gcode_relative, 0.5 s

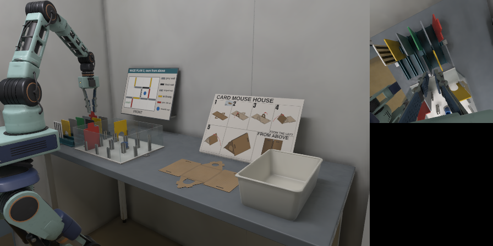R 465 235 178, 0 0 -100, 99 -16 0, 19. Base. Camera -366 -1081 427, 77 60 -23, 61 -79 -2

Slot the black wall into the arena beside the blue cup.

G91 G1 X-7.6 Y19.5 Z-18.9 A0.0 B0.3 C8.1 S19.0
